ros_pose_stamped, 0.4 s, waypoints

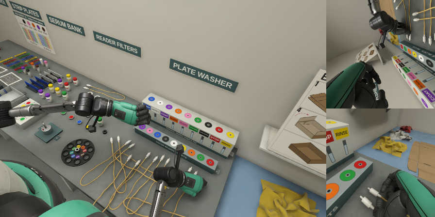R 463 -287 -4, 47 8 -88, 16 -99 -1, 6, tips 18 32 106, 18 62 107, 6 44 74, -10 40 66, -21 39 60. L 484 -31 241, 91 -24 -33, 25 97 -1, 6, tips 17 -32 106, 18 -62 108, 6 -44 74, -10 -40 66, -21 -39 59. Base. Camera 77 -306 754, 63 32 -70, 51 -86 7
right_pose: {position: {x: 0.4629, y: -0.2868, z: -0.0040}, orientation: {x: -0.966, y: -0.074, z: -0.247, w: 0.025}}
right_gripper: {position: 0.0060}
right_thumb: {thumb_x: 0.0180, thumb_y: 0.0319, thumb_z: 0.1060}
right_index: {index_x: 0.0180, index_y: 0.0620, index_z: 0.1069}
right_middle: {middle_x: 0.0060, middle_y: 0.0437, middle_z: 0.0745}
right_ring: {ring_x: -0.0095, ring_y: 0.0402, ring_z: 0.0664}
right_little: {little_x: -0.0213, little_y: 0.0391, little_z: 0.0599}
left_pose: {position: {x: 0.4838, y: -0.0307, z: 0.2410}, orientation: {x: 0.100, y: 0.810, z: -0.077, w: 0.573}}
left_gripper: {position: 0.0059}
left_thumb: {thumb_x: 0.0175, thumb_y: -0.0318, thumb_z: 0.1061}
left_index: {index_x: 0.0179, index_y: -0.0618, index_z: 0.1076}
left_middle: {middle_x: 0.0063, middle_y: -0.0436, middle_z: 0.0741}
left_ring: {ring_x: -0.0098, ring_y: -0.0399, ring_z: 0.0663}
left_little: {little_x: -0.0215, little_y: -0.0387, little_z: 0.0594}
base: {forward: 0.0000, left: 0.0000, turn_left: 0.000}

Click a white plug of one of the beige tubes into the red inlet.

right_pose: {position: {x: 0.4631, y: -0.2868, z: -0.0032}, orientation: {x: -0.967, y: -0.073, z: -0.244, w: 0.026}}
right_gripper: {position: 0.0065}
right_thumb: {thumb_x: 0.0177, thumb_y: 0.0315, thumb_z: 0.1061}
right_index: {index_x: 0.0175, index_y: 0.0625, index_z: 0.1076}
right_middle: {middle_x: 0.0059, middle_y: 0.0438, middle_z: 0.0750}
right_ring: {ring_x: -0.0095, ring_y: 0.0402, ring_z: 0.0663}
right_little: {little_x: -0.0210, little_y: 0.0393, little_z: 0.0602}
left_pose: {position: {x: 0.4849, y: -0.0311, z: 0.2404}, orientation: {x: 0.100, y: 0.810, z: -0.077, w: 0.573}}
left_thumb: {thumb_x: 0.0175, thumb_y: -0.0317, thumb_z: 0.1062}
left_index: {index_x: 0.0182, index_y: -0.0620, index_z: 0.1075}
left_middle: {middle_x: 0.0057, middle_y: -0.0436, middle_z: 0.0739}
left_ring: {ring_x: -0.0099, ring_y: -0.0395, ring_z: 0.0661}
left_little: {little_x: -0.0213, little_y: -0.0386, little_z: 0.0594}
base: {forward: 0.0001, left: -0.0001, turn_left: 0.000}
